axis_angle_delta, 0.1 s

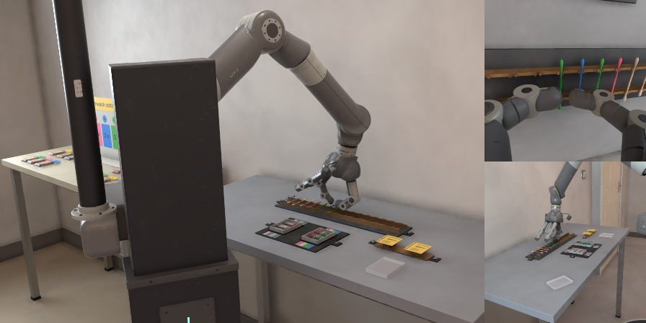R 300 -549 38, 23 12 -97, 85 46 26, 7, tips 0 -16 157, 30 122 160, 0 14 160, -30 122 160. Base. Camera -1118 135 580, 93 -26 -24, -28 -96 -5

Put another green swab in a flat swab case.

position: 0.1 0.1 -0.5; rotation: -0.94 -0.34 -0.02 0.1; gripper: 0.7; thumb: 0.0 0.0 0.0; index: 0.0 0.4 -0.4; middle: 0.0 0.0 0.0; ring: 0.0 0.4 -0.4
base: 0.0 0.0 0.0
